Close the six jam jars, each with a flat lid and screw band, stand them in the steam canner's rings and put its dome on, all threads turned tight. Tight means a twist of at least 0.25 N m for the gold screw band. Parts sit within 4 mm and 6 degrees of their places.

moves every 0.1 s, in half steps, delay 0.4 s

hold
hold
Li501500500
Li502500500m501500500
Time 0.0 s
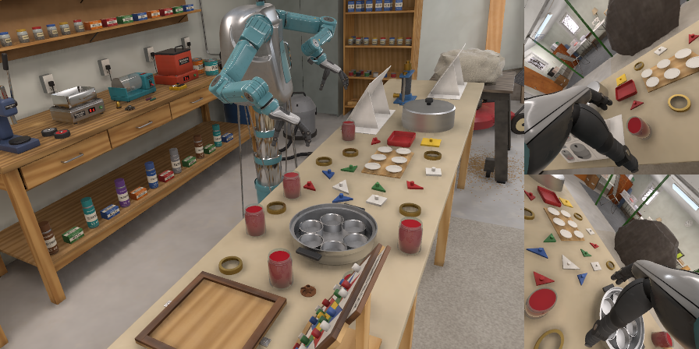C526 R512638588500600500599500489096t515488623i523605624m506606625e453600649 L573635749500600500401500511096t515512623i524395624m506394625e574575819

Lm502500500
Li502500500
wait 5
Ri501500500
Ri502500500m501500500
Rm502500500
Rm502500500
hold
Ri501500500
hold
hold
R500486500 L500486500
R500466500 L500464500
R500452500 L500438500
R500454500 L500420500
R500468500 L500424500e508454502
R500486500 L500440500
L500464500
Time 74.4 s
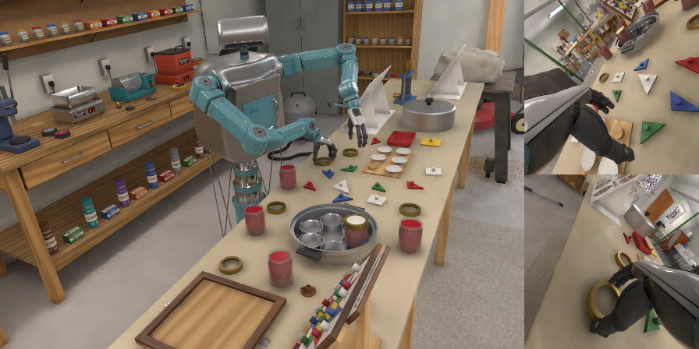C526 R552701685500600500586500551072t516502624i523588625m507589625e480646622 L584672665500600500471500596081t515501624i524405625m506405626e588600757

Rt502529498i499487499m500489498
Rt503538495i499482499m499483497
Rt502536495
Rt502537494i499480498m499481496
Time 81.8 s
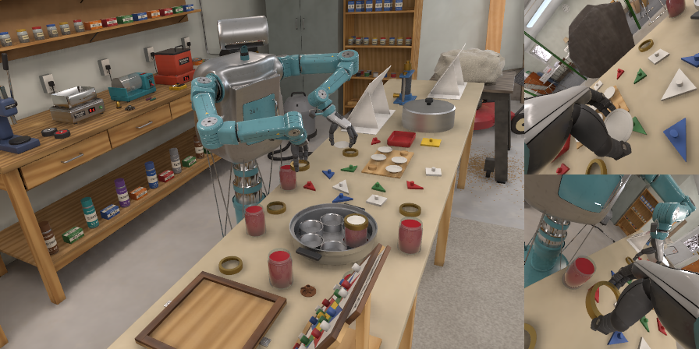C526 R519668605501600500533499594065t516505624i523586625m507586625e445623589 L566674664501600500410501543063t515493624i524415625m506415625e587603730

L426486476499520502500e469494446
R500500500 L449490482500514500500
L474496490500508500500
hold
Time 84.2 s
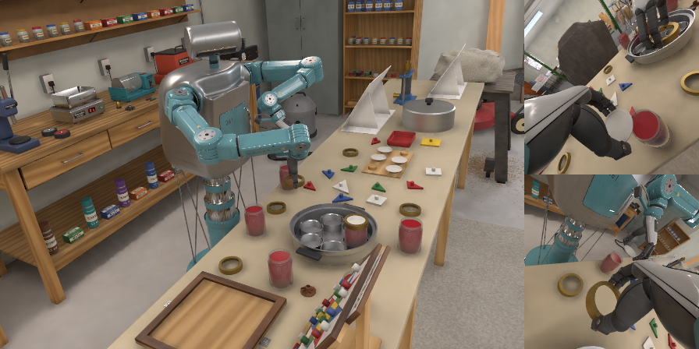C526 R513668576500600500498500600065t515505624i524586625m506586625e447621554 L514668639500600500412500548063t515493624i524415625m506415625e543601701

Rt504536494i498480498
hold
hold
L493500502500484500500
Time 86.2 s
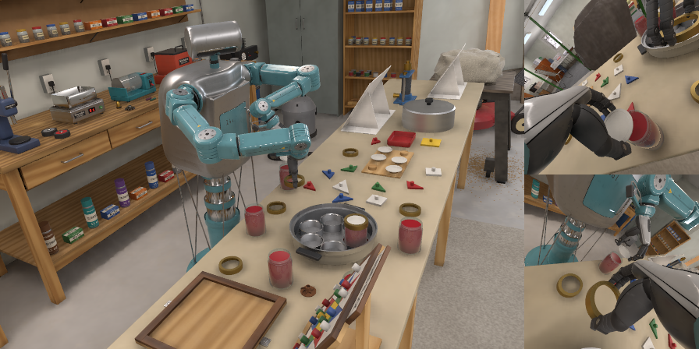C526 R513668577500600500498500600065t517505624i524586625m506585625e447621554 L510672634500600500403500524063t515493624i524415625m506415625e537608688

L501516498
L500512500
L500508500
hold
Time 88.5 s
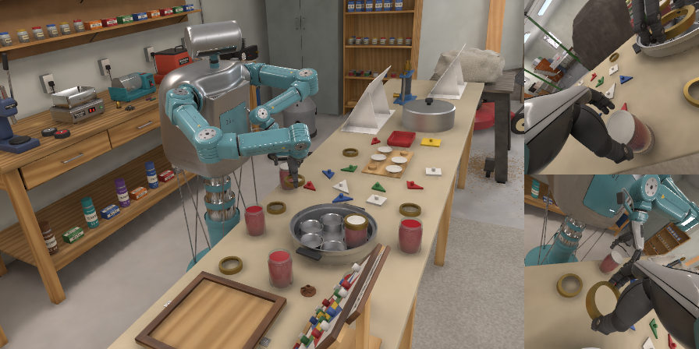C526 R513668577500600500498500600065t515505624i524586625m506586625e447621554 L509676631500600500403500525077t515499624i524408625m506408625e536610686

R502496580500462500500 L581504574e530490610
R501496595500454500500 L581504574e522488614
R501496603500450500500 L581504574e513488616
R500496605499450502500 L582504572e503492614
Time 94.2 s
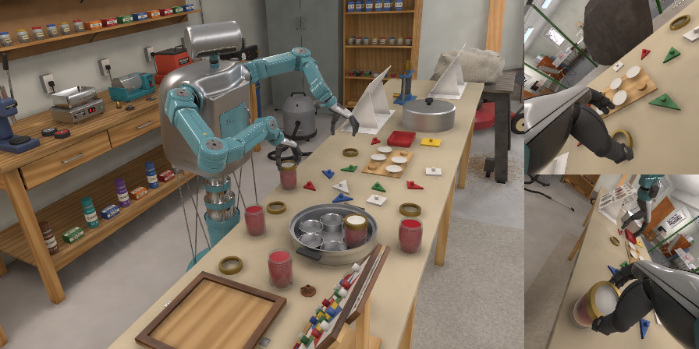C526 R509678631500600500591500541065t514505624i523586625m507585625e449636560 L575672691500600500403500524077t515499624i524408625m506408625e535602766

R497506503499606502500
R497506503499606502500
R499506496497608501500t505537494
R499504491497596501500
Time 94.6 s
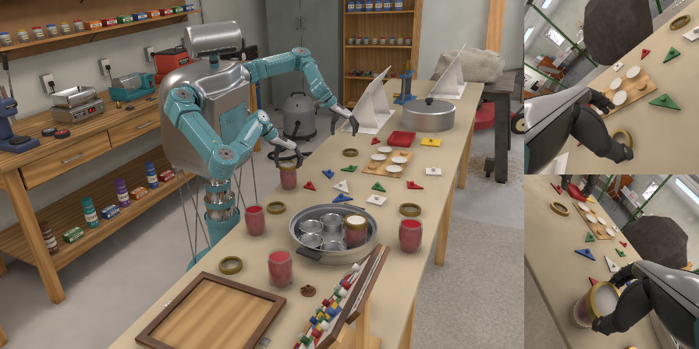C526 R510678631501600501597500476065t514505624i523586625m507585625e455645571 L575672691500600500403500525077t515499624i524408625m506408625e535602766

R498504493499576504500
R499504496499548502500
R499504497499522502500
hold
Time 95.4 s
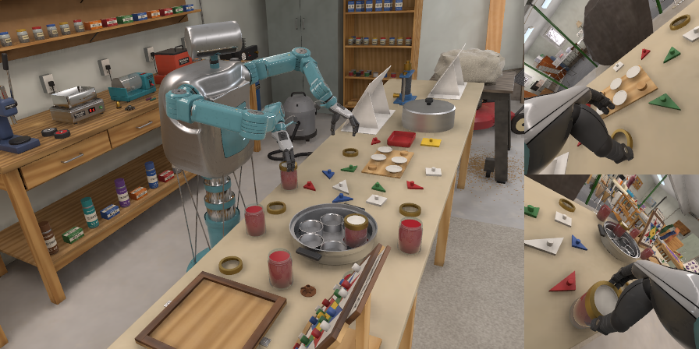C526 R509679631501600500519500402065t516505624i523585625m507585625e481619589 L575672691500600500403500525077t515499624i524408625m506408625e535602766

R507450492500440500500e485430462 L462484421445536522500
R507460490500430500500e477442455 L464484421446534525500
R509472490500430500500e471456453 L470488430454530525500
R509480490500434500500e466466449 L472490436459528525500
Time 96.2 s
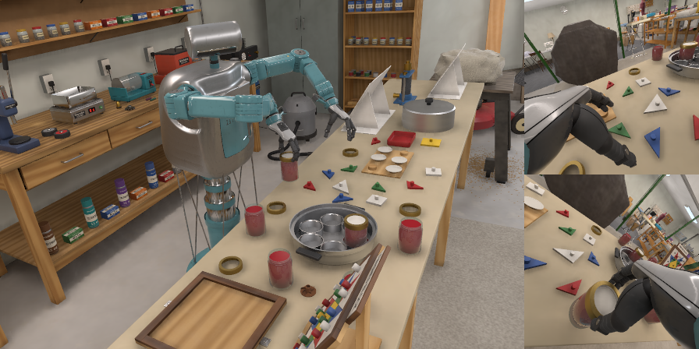C526 R511667629501600500563500422065t516505624i523585625m507585625e478601581 L565668670474588460415498553092t515507624i524400625m506400625e534604768

R509478490502426501500e437480442 L470492423463532538500e514592437
R511476487502410501500t501537494i498481498e425478438 L463490406458538547500e510612404
R513474485502404501500e427476447 L462488404459536550500e501616385
R511476487502408501500e442472465 L463490413466532548500e489602377
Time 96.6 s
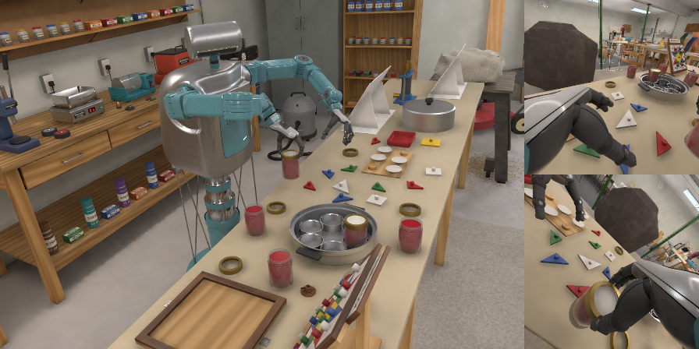C526 R512664627500600500589500455065t516505624i523585625m507585625e470596571 L559666658452571448426499567092t515507624i524400625m506400625e537612763

R509476490502418501500e460472481 L471494434475526538500e486572393
R511478491503428499500e478480491 L480496456485518527500e487542422
R511478491503432499500 L487498469492512518500e489524442
R511478491501432498500e497532491 L492500480494506513500
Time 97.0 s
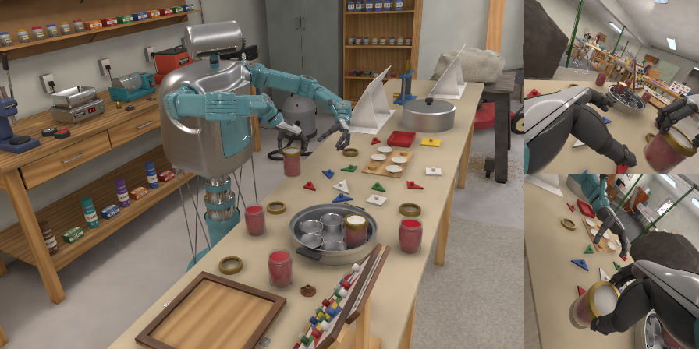C526 R515660625499600500598501522065t516505624i523585625m507585625e454590558 L550662638419531451448499585092t515507624i524400625m506400625e538639738

R511478493501428498500e507574490
R509482490502424501500e521582500
R510480488502414501500 L500498500
R512476489500404500500 L500498500
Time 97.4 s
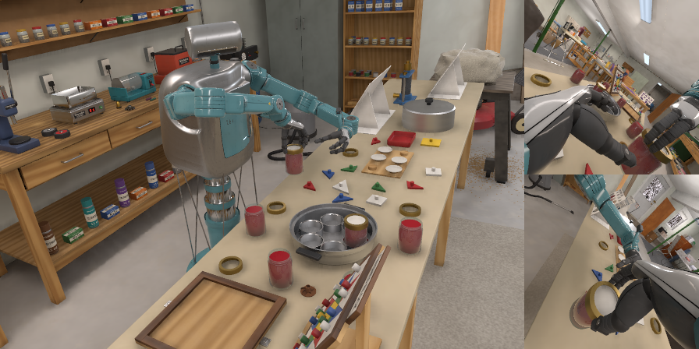C526 R516657623499600500577501563065t515505624i523585625m507585625e451588557 L546660630410511459459500591092t515507624i524400625m506400625e536644726

R511474491501402498500
R511474491501406498500
R509480492500424500500e560492557
R506486496497446501500e542486545
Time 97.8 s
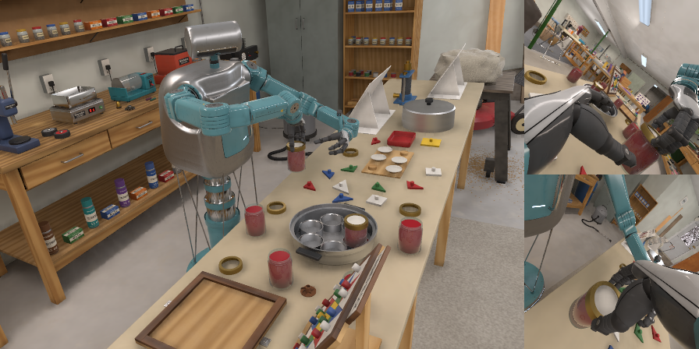C526 R519653620499600500533500594065t515505624i523585625m507585625e455602557 L546660628409508459459500591092t515507624i524400625m506400625e535645725

R501490496496470499500
R501494498498488499500
hold
hold
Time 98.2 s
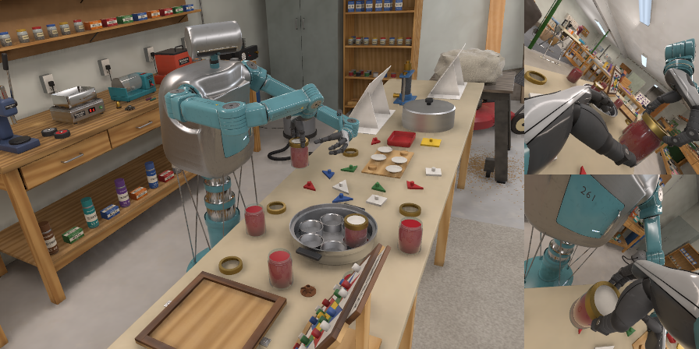C526 R521648618500600501470499595065t515505624i523585625m507585625e468604568 L546660628409508459459500591092t515507624i524400625m506400625e535645725

hold
hold
hold
L499500502
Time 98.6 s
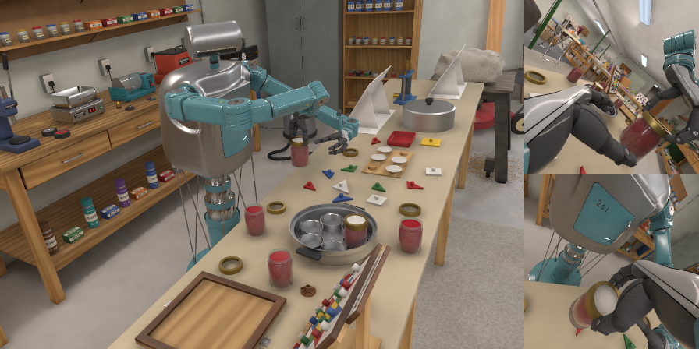C526 R521647618499600501457499590065t515505624i523585625m507585625e471603571 L546660628409508459459500591092t515507624i524400625m506400625e535645725

hold
hold
hold
L482502492
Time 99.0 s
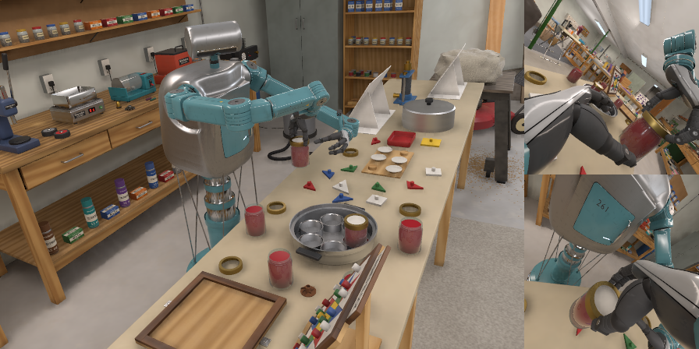C526 R521647618499600500457499590065t515505624i523585625m507585625e471603571 L546660628409508459459500591092t515507624i524400625m506400625e535645725

L464504482e487520502
L449506475e482526503
L441506473
L443506475
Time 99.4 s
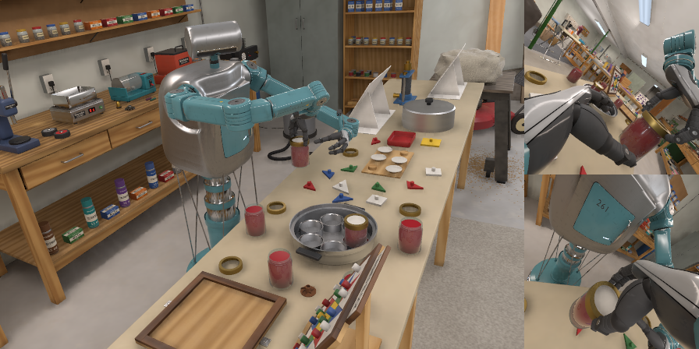C526 R521647618499600500457500590065t515505624i523585625m507585625e471603571 L545660629409508459459500591092t515507624i524400625m506400625e535645725

L450506478t500497500i500503500m500503500
L456506480t500495500i500505500m500506500
L460504481t500495500
L463504484t500495500i500505500m500506500
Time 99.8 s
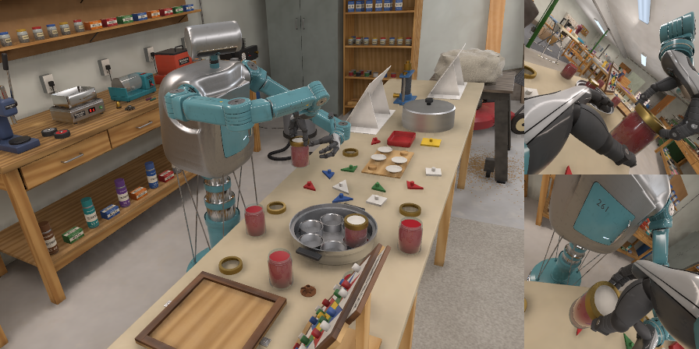C526 R521647618499600500457499590065t515505624i523585625m507585625e471603571 L533662623409508459459500591092t515507624i524400625m506400625e532650726

L468502488t500495500i500505500m500506500
L482502492t500495500i500505500m500505500
Lt500495500i500505500m500505500
L500500500t500495500i500505500m500505500
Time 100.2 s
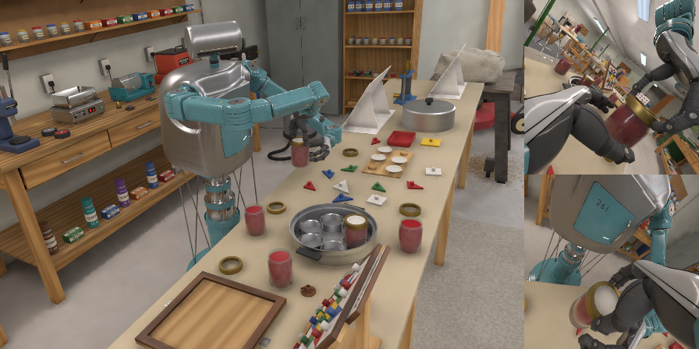C526 R521647618499600500457499590065t515505624i523585625m507585625e471603571 L526662619409508459459500591082t515502624i524405625m506405625e530652726

Lt500495500i500505500m500505500
Lt500495500i500505500m500505500
Lt500499500i499500500m501500500
Lt501487500i499506500m500506500
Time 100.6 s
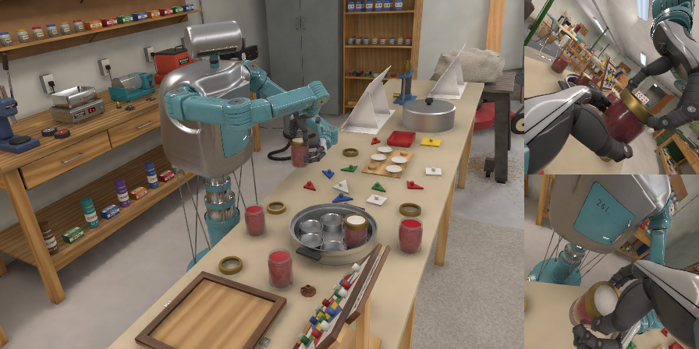C526 R521647618499600500457500590065t515505624i523585625m507585625e471603571 L522663618409508459459500591070t515496624i524411625m506411625e529653726

Lt501473497i499512499m500512498
Lt502464494i499518499m499517497
hold
Lt502464493i499519498m499519496
R500498500500514500500
R500498500500536500500 L499500502501496498500m500519496
R500498500500562500500 L497500501501492498500
R501498498500584500500e442488446 L497500503500490500500
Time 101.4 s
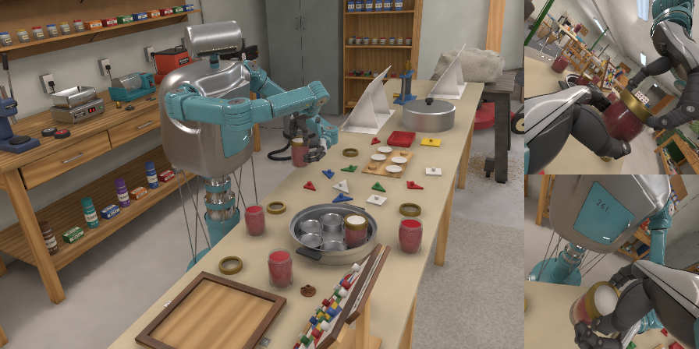C526 R521647618500600500457500590065t515505624i523585625m507585625e471603571 L522663618409508459459500591063t515492624i524414626m506414625e529653726

R501498498500598500500 L497498503500488500500
R501498496500602500500 L499498502500486500500
R501498496500598500500e441462462 L497500503500486500500
R501498496501592498500e456442480 L499500504500488500500
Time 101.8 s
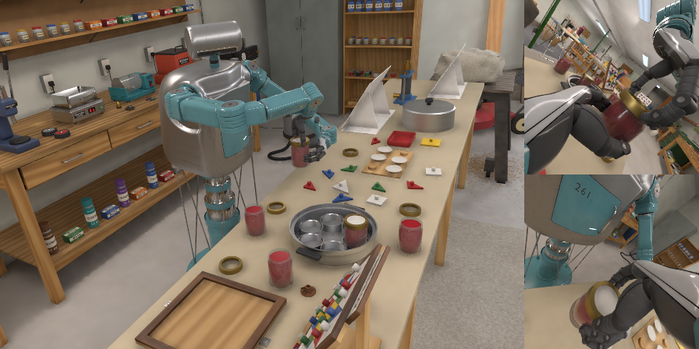C526 R522648618500600500488500599065t515505624i523585625m507585625e466604566 L522663618411509456456500590063t515492624i524415625m507414625e529654727

R501498498501586498500t504537494i499481498m499483497 L499500504500490500500
R499496497501582498500e481440500 L499498502500490500500
R499498497500580500500e494438513 L499500502500490500500
R499498497500582500500 L499500502498488499500
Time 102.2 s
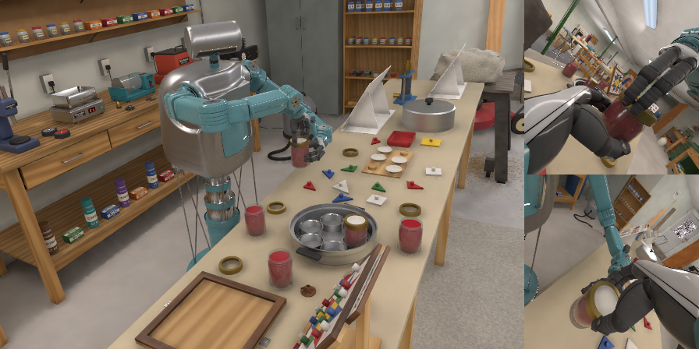C526 R522648617499600500555501584065t515505624i523585625m507585625e454598556 L522663618415509448447500585063t515492624i524414625m507414625e528655731

R498498499500586500500 L499500504498488499500
R499498497500592500500 L499498504500488500500
R501498498500598500500e554480547 L499498502500488500500
R500498500500602500500 L499500502500486500500t504464493
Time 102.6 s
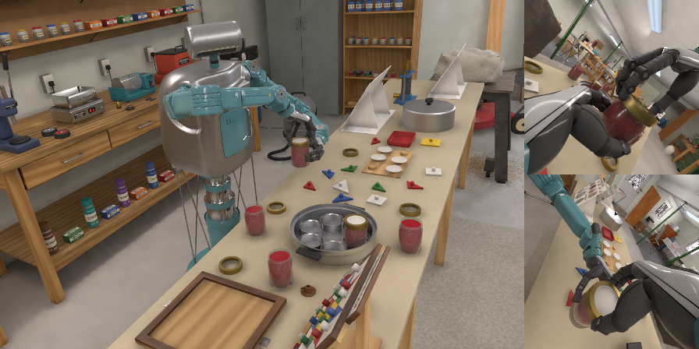C526 R522648617500600500592500539065t516505624i524586625m506585625e449586556 L522663618419509442442499581063t515492624i524414625m507414625e527655734

R498498499500602500500e567478572 L499500504500486500500
R498498499500602500500 L497498503501486498500
R498498499498602499500 L497498501498488499500
R497500501497594501500e554506568 L497500501498488499500
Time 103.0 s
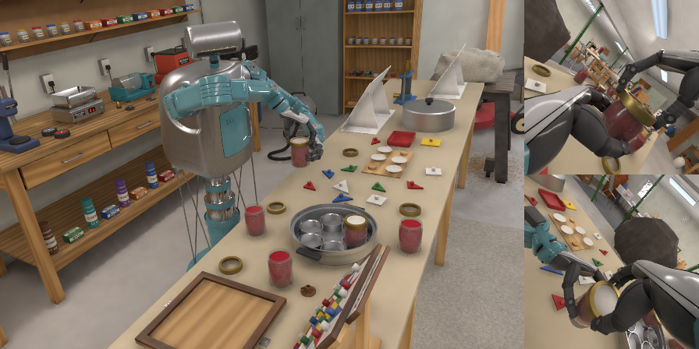C526 R522648617501600500596500473065t516505624i524585625m506585625e456581562 L522663618425509435434500575063t515492624i524414625m507414625e527655738

R497500501499572502500 L497500501500490500500
R497498501500550500500
R498498499500534500500 L499498502500498500500
R498500499498524499500
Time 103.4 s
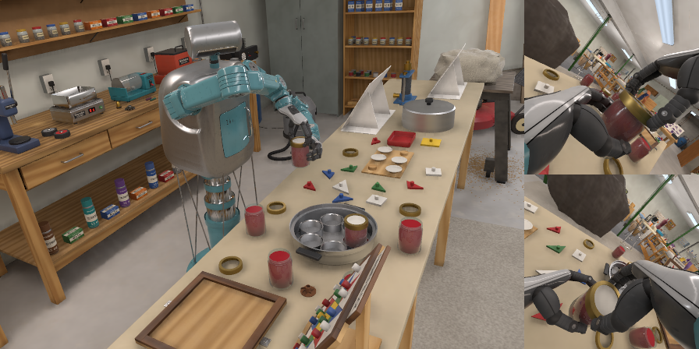C526 R521648617501600500555499416065t516505624i524585625m506585625e469578576 L522663618431509428427500569063t515492624i524414625m507414625e526655740

R500500500498514499500
R500498500500510500500
R501498498500508500500
R500498500498506499500
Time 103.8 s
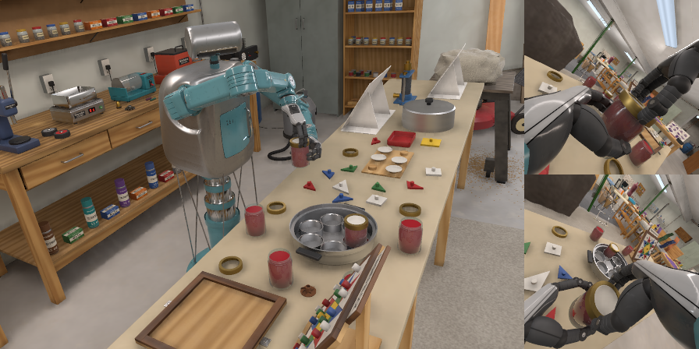C526 R521648617500600500521500402065t516505624i524585625m506585625e476580585 L522663618434509425425500566063t515492624i524414625m507414625e527654742

R500498500498506499500
R500498500500508500500
R499498497500508500500
R498498499498508499500
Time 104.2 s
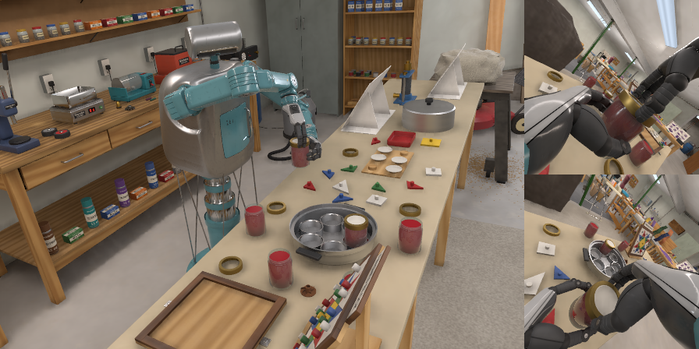C526 R521648617501600500515499401065t516505624i524585625m506585625e476581586 L522663618434509425425500566063t515492624i524414625m507414625e527654741

R500498500498508499500e503496509
R500500500500508500500e502494507
R500498500500506500500
R498498499498508499500
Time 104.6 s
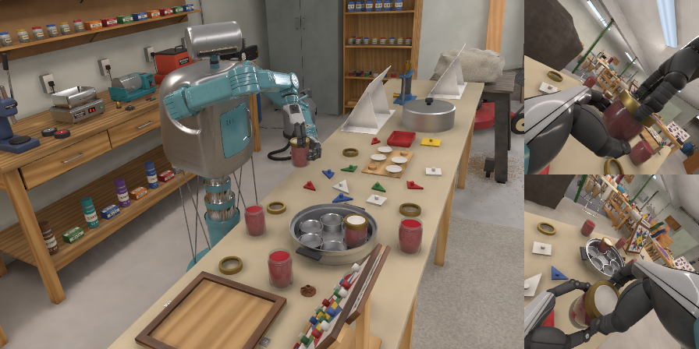C526 R521648617501600500511500401065t516505624i524585625m506585625e477581586 L522663618434509425425500566063t515492624i524414625m507414625e527654741

R498500499497514501500e503490516
R501500498499520502500e504486520
R500498500500522500500
R498496499498522499500e505494516
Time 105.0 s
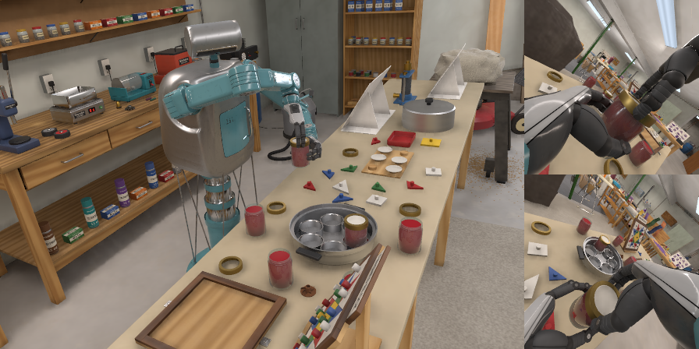C526 R521648617501600500506500400065t516505624i524585625m506585625e477580587 L522663618434509425425500566063t515492624i524414625m507414625e526654741

R498498499498522499500e503492516
R500498500500520500500
R500498500500514500500
R500498500498510499500
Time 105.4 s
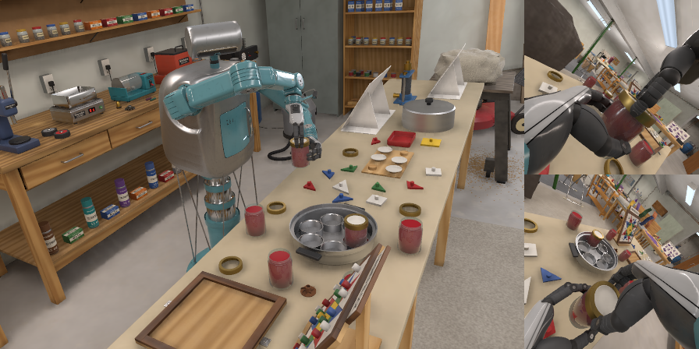C526 R521648617500600500492500400065t516505624i524585625m506585625e478579590 L522663618434509425425500566063t515492624i524414625m507414625e527654741

R498498499498508499500
R500498500500508500500
R501498498500508500500 L500500500
R499500497498510499500
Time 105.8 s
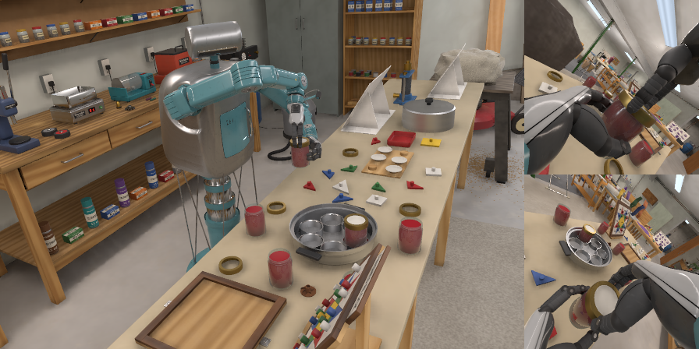C526 R521648617500600500480500402065t516505624i524585625m506585625e479579592 L522663618434509425425500566063t515492624i524414625m507414625e527654741

R498500499497516501500
R500498500499520502500e507514504
R500498500500522500500e509524499
R498498499500520500500
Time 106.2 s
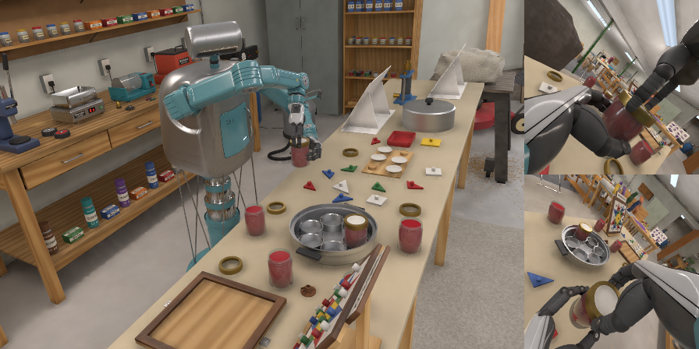C526 R521648617501600500474500403065t515505624i524585625m506585625e479579593 L522663618434509425425500566063t515492624i524414625m507414625e527654741

hold
R500496500500496500500 L500500500500500500500
hold
Rt507537494i497481498
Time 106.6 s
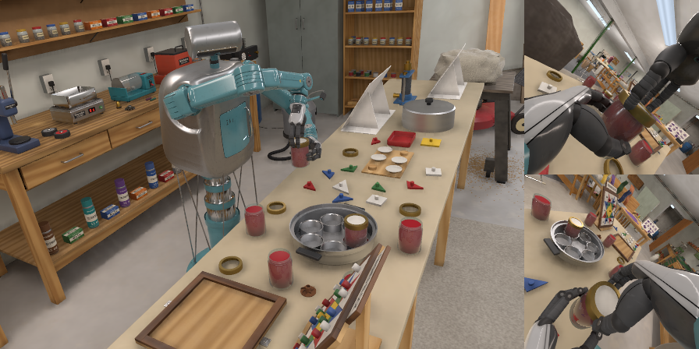C526 R521648617500600500462500408065t513505624i524585625m507585626e480582593 L522663618434509426425500566063t515492624i524415625m507414625e527654741

hold
hold
R499498502500508500500
R499498502500514500500
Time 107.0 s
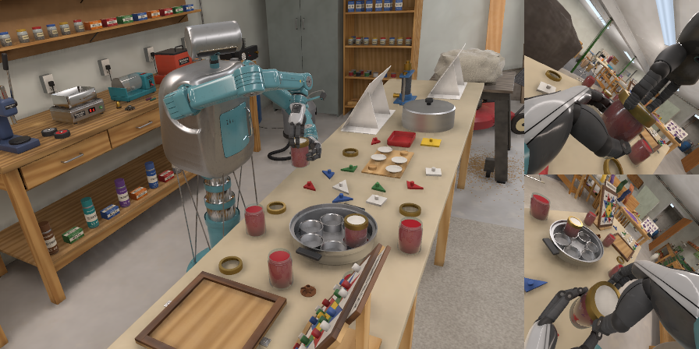C526 R521648617500600500463500407065t514505624i524585625m507585626e480583593 L522663618433509426426500567063t515492624i524414625m507414625e527654741

R499498502500516500500t508537494
R499498502500516500500e504514501
R500496500500512500500
hold
Rt512537494i496480498m499482496
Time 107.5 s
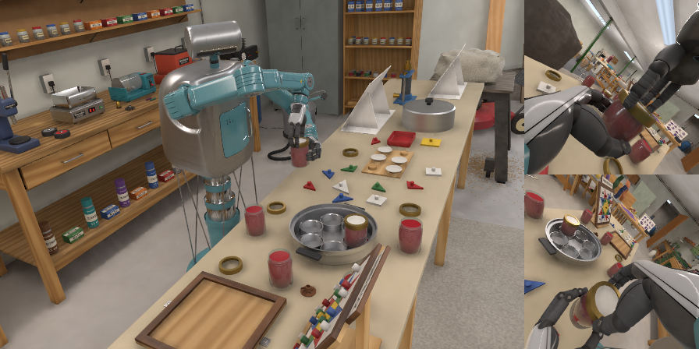C526 R521648617500600500458500409065t512505624i524585625m507585626e481583593 L522663618433509426426500567063t515492624i524415625m507415625e527654741

hold
hold
R500498500500506500500 Lt502482499i499509500m499510499
Rt513538494 Lt500501500i500501500m500501500
R498498499500506500500 Li500499500m500499500
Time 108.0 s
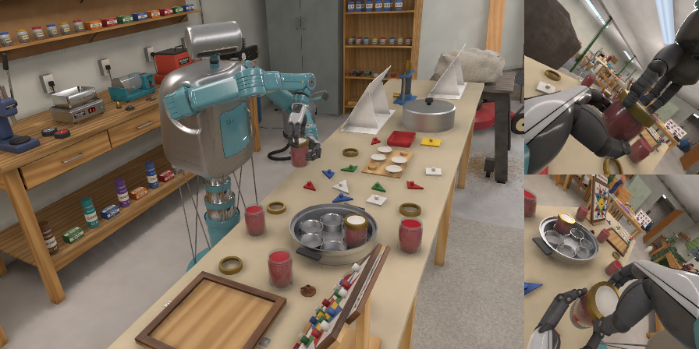C526 R521648617500600500454500411065t512505624i524585625m507585626e481585593 L522663618432509427427500568062t515492624i524415625m507414625e527654741

R498496499 Lt500502500i500499500m500499500
Rt504538494m500484497 Lt500501500i500498500m500498500
Rt500538494m500485497 Lt500502500i500498500m500498500
Rt497538494 Lt500508500i500492500m500492500
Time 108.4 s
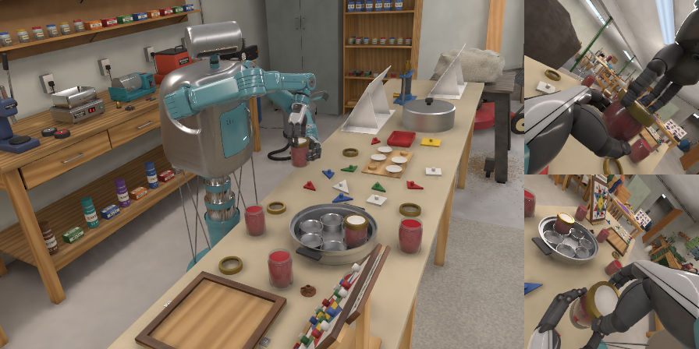C526 R521648617500600500453500412065t517505624i523585625m506585625e481585593 L522663618433509427426500568065t515494624i524414626m507414626e527654741

R500498500 Lt500506500i499491500m500491499
Rt496538494i499480498m501485497 Lt500503500i499495500m500494500
Li500501500m500500499
L508498509i500504500m500503500
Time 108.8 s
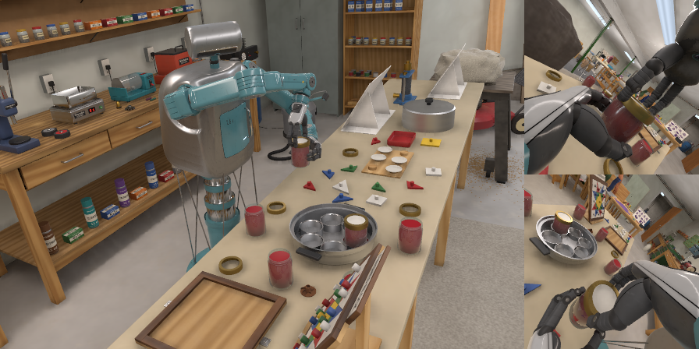C526 R520648617500600500451500413065t523505624i522586625m505583625e481585593 L522663618434509426426500567070t515496624i524410626m507411626e527654741

R500496500500498500500 L521496526
Rt498537494i499480498 L533494540
L541494549
R505498491500494500500 L545494550503500499500
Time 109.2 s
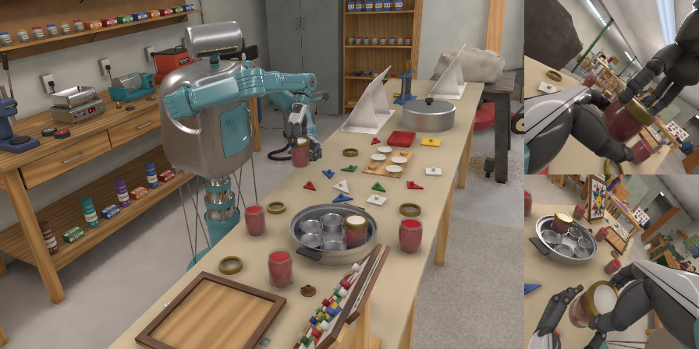C526 R520648617500600500451500413065t519505624i522586625m505584626e481585593 L522663619434509426425500567080t515500624i524406626m507405625e527654742

R514498471500482500500e490486486 L546496553506500494500
R525496447500470500500e483480476 L546498553519502481500e502484520
R533494429501460498500e477484461 L547502557538506466500e553392544
R536496419501454498500e473490454 L548508559553504454500e576344543
